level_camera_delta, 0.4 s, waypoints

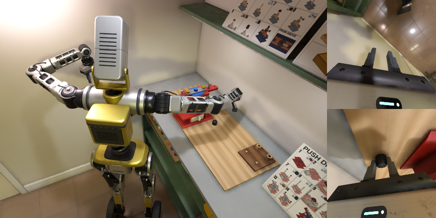R 396 952 1101, -32 86 39, -78 0 -63, 30. L -467 743 1126, -1 100 -1, -59 -1 -81, 32. Base. Camera 987, 0 66 75, 100 0 0

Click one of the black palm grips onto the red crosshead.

R509456479500498500490 B500500500
